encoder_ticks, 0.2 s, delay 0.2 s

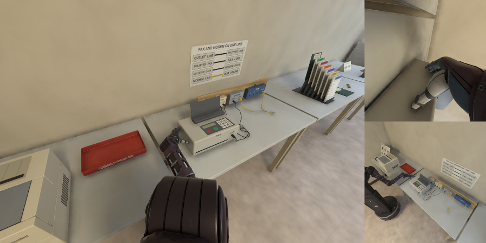R joints -8 22 54 84 -31 -53 -10, 171 -681 77, -61 -58 -54, 68 -73 1, 81, tips 10 -10 103, 18 88 105, 3 89 105, -12 90 103, -24 88 86. Torso joints 685. Base. Head -80 39. Camera 70 -84 678, 13 -77 -62, -98 -17 0
1961,2304,2658,3000,1698,1448,1929,81,10,-10,103,18,88,105,3,89,105,-12,90,103,-24,88,86,685,0,0,2048,1138,2487

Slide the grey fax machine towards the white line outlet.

1963,2324,2678,2961,1700,1452,1935,71,0,-1,103,17,89,104,3,89,105,-16,74,105,-23,87,87,685,0,0,2048,1138,2487
